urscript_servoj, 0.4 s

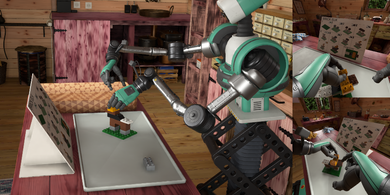R joints 69 46 -53 65 114 -81 -22, 552 -208 191, -45 42 -79, 70 72 -1, 48, tips 15 4 124, 15 91 125, 6 43 74, -10 40 66, -22 39 59. L joints 47 -1 -57 88 -15 -89 116, 573 -88 134, 48 -39 -79, -65 -76 -2, 3, tips 16 -35 124, 16 -60 126, 7 -45 63, -10 -43 56, -22 -42 51. Torso joints 246. Base. Camera 556 1507 711, -8 -95 -32, -100 7 4
servoj([1.2016, 0.7942, -0.9206, 1.1286, 1.9904, -1.4221, -0.3879]) # right
rq_move(128) # right
set_thumb([0.015, 0.004, 0.124]) # right
set_index([0.015, 0.091, 0.125]) # right
set_middle([0.006, 0.043, 0.074]) # right
set_ring([-0.010, 0.040, 0.066]) # right
set_little([-0.022, 0.039, 0.059]) # right
servoj([0.8117, -0.0155, -0.9933, 1.5386, -0.2610, -1.5595, 2.0248]) # left
rq_move(247) # left
set_thumb([0.016, -0.035, 0.124]) # left
set_index([0.016, -0.060, 0.126]) # left
set_middle([0.007, -0.045, 0.063]) # left
set_ring([-0.010, -0.043, 0.056]) # left
set_little([-0.022, -0.042, 0.051]) # left
set_torso([0.246])
set_base([0.000, 0.000, 0.0000])

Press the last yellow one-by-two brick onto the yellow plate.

servoj([1.2808, 0.7669, -0.8966, 0.9030, 1.9803, -1.5661, -0.5099]) # right
rq_move(111) # right
set_thumb([0.015, 0.000, 0.124]) # right
set_index([0.015, 0.095, 0.125]) # right
set_middle([0.006, 0.044, 0.074]) # right
set_ring([-0.010, 0.040, 0.065]) # right
set_little([-0.021, 0.039, 0.059]) # right
servoj([0.8162, -0.0192, -0.9885, 1.5428, -0.2580, -1.5718, 2.0169]) # left
rq_move(235) # left
set_thumb([0.016, -0.031, 0.124]) # left
set_index([0.015, -0.063, 0.126]) # left
set_ring([-0.010, -0.043, 0.055]) # left
set_little([-0.021, -0.041, 0.052]) # left
set_base([0.000, 0.000, 0.0002])
